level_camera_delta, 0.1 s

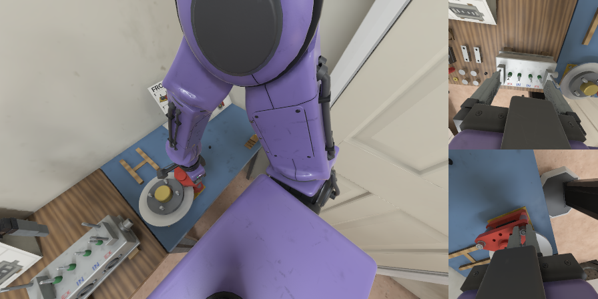R -109 541 228, 0 100 0, 63 0 -78, 14. L -485 415 1, 0 100 0, 70 0 72, 94. Base. Head -46 56. Camera 659, 0 83 56, 100 0 0

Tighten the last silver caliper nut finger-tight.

R500500501500499500511 L500500501500500500500 B500500500 E501500
